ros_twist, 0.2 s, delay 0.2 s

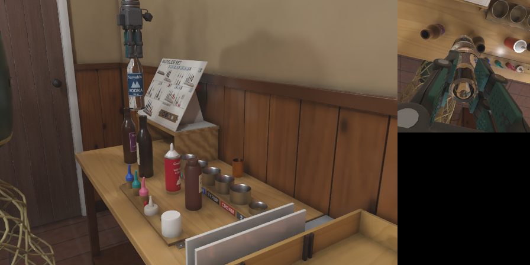R 610 -70 454, 0 1 -100, 8 -100 -1, 24. Camera 364 -1266 481, 37 89 -26, 92 -39 -1

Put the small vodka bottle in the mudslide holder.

twist: {linear: {x: 0.175, y: -0.137, z: -0.068}, angular: {x: 0.01, y: 0.00, z: -1.23}}
gripper: {position: 0.000}
